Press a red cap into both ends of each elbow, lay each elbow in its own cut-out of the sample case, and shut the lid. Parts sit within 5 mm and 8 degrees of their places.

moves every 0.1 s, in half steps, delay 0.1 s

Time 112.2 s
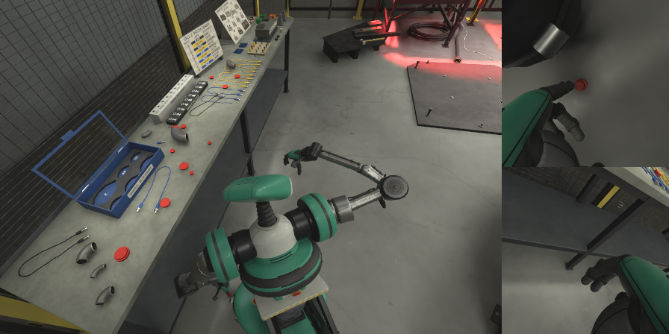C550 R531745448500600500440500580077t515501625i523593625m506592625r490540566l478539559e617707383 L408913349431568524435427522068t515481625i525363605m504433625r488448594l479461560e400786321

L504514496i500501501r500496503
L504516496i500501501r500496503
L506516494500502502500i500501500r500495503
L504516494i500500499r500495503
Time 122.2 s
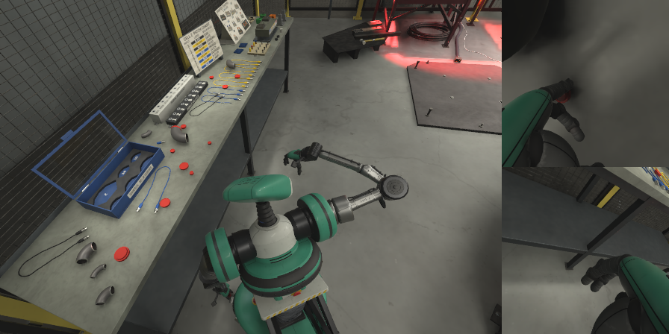C550 R531745448500600500440500580077t515501625i523593625m506592625r490540566l478539559e617707383 L405935346435572525431431521069t515481625i526361603m504433625r483356599l479461560e426800335

hold
L500500500
Li500498497r500498497
Li500498497
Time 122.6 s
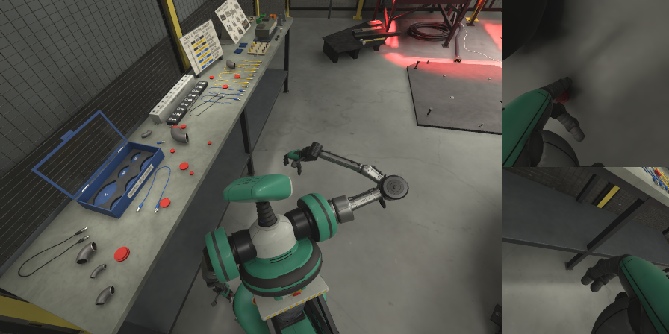C550 R531745448500600500440500580077t515501625i523593625m506592625r490540566l478539559e617707383 L405936346435572525431431521070t515481625i526359600m504433625r482357600l479461560e428801335

Li499501501
L500500500i498505506r502505505
Li497505505r503505506
Li498505505r502506506
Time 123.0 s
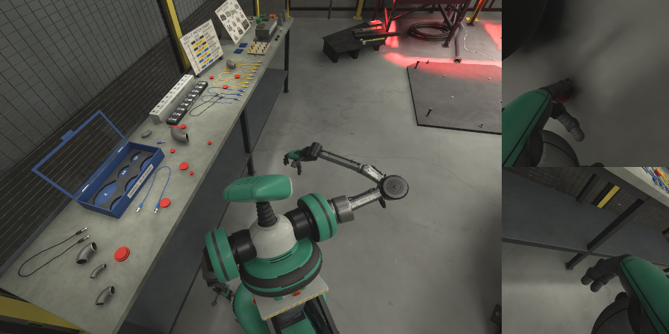C550 R531745448500600500440500580077t515501625i523593625m506592625r490540566l478539559e617707383 L405936346435572525431431521068t515481625i525363604m504433625r484362605l479461560e428801336

Lr501506505
Li499503503r501506505
Li499504504r502507505
Li499505504r502507505
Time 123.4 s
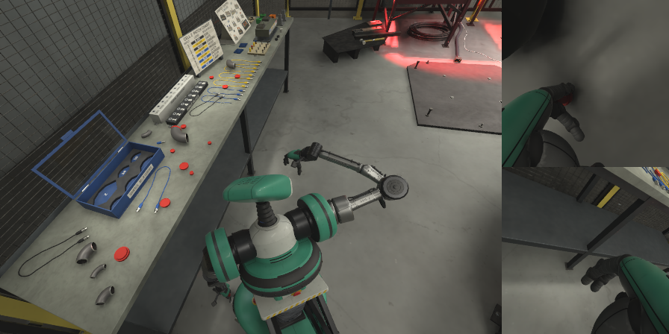C550 R531745448500600500440500580077t515501625i523593625m506592625r490540566l478539559e617707383 L405936346435572525431431521066t515481625i524367608m504433625r485369611l479461560e428801336

Li498506505r503507505
Li498506504r503507504
Li497507504r503505503
Li497505503r502502501
